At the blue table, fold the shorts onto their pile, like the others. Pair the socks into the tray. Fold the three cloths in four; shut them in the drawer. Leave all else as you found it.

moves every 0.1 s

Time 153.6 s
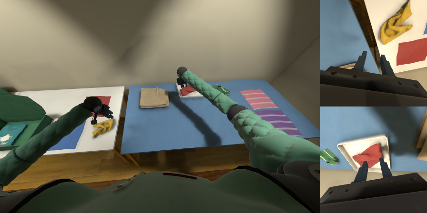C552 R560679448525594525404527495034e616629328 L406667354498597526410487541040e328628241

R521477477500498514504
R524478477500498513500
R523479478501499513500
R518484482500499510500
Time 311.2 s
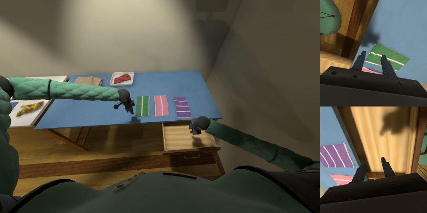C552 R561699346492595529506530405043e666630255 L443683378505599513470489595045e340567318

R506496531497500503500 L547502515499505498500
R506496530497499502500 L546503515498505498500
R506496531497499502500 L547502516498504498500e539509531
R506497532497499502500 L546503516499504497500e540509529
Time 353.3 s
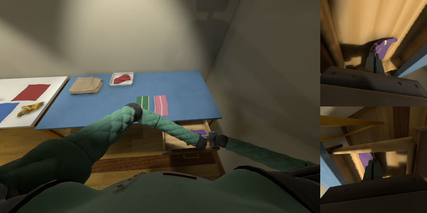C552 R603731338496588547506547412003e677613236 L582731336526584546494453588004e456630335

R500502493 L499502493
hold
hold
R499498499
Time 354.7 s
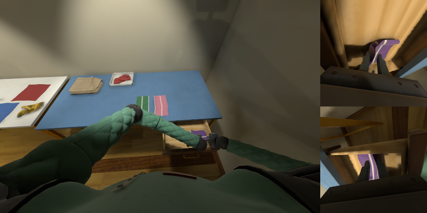C552 R603732336496588546506547412022e677612235 L582732334527585546494453588022e456631334

R499498497501500499515 L499497497501500500516
R499497497 L499497497
R499497497500500500507 L500498496500500500507
R499498497
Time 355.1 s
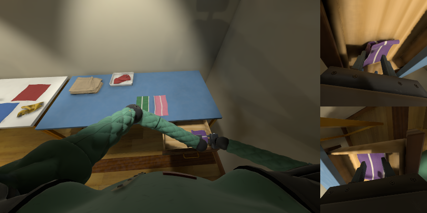C552 R603732335497588547506547412044e678612234 L582732333526584547494453588044e456631334

R499499497 L500498498
hold
hold
hold
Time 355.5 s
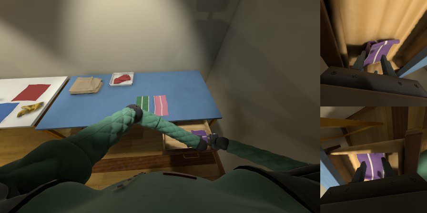C552 R603732334496588547506547412044e678612234 L582732333526584547494453588044e456631334

hold
hold
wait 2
R500494494 L499494494
R500488488 L499489489
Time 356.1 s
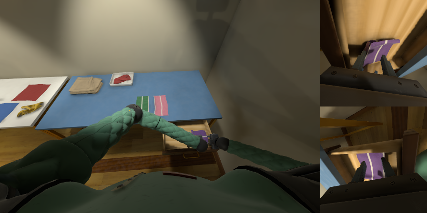C552 R604730333496588547506547412044e678611234 L582730331526584546494453588044e456631334

R498480485498500500500 L497481485499500500500
R494474485497500500500 L493474485497500500500e496491508
R492470491495500499500 L489470491495500500500e490485513
R489471497494500499500 L486471498494500500500e485484513
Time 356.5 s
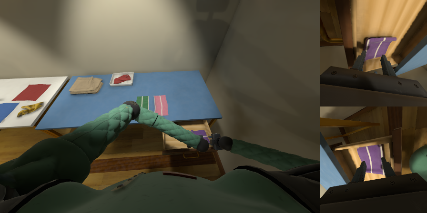C552 R601719329497591542506542409044e682602236 L578720327526587542494458591044e452627338

R488470501493500499500 L483470500493500499500e481484513
R487472502493500500503 L482472502493500499503
R484474506493500500500 L480474506493500499500
R481478510493500500505 L478478510494500500506
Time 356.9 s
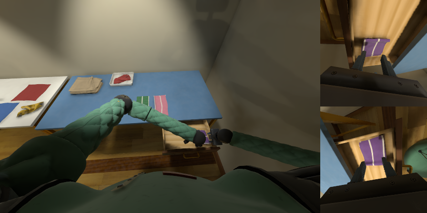C552 R596710330497594533506534406047e683598241 L572710328527590534494466594044e442620343

R480481514494500499500 L476482513495500499500
R480483515495500499503 L475484513495500499508e474483509
R480483515495500500500 L474483515494500499500
R480483514495500500500 L475482515495500499503
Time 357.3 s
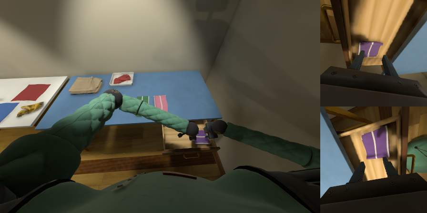C552 R588702337498597524506524403052e680606246 L560702335529592525493475597055e429613346

R480483514495500499500 L475484514495500499500
R481484513495500499504 L476484513495500500500
R484487510496500500500 L480486511496500500500
R489490507497500500500 L486490507497501499500
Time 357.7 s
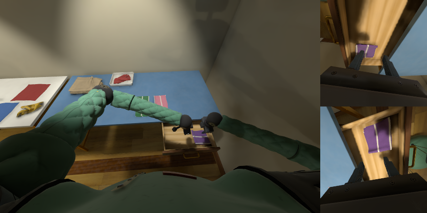C552 R581696342499598518507518402056e676614253 L552696340529594520493481598055e418607348

R494494503 L493495502
L497497500
hold
hold
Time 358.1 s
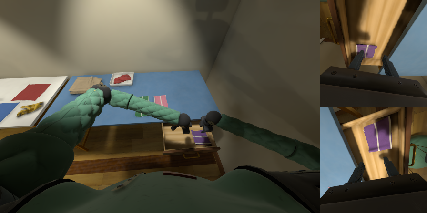C552 R580695343499599517507517402056e675615254 L551695341530594519494482598055e415606348

R492499507 L492499507e497493503
R483499516499500500500 L483500516499500500500
R472499526 L473500527498500500500
R466499534498500499500 L467499533498500499500
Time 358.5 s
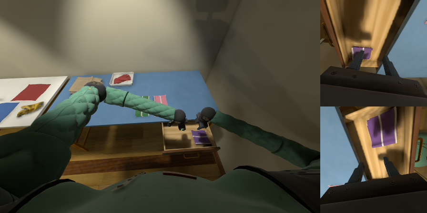C552 R571695352498599516507516401056e668623260 L542695350530594517494484599055e409602349

R462499536498500499500 L464499536498500499500
R463499535498500500500 L465499535498500499500e475484499
R465499534498500500500 L466499535498500499500e478484499
R464499535498500500500 L465499535498500499500e478485498
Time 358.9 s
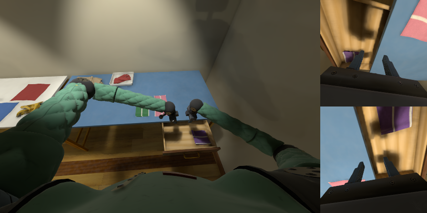C552 R557696367499599512507512401056e653638274 L528696365532594514494488599055e397595347

R463499536 L465499536498500499500e479485498
R463498536499500500500 L465499536498500499500
R463499535498500500500 L464499536498500500500
R463498536498500500500 L464499536498500500500
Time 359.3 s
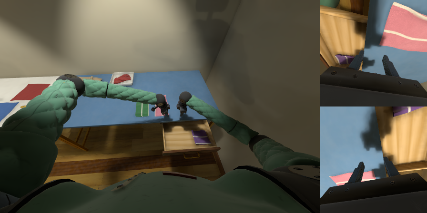C552 R541696383499600509507509401056e636646290 L513696382532594511494491599055e387589345

R464499536498500499500 L465499535498500499500
R464499535 L465500535498500499500
R465500535499500500500 L467500536498500499500e494498498
R467502537498500500500 L469502537498500499500e498501499
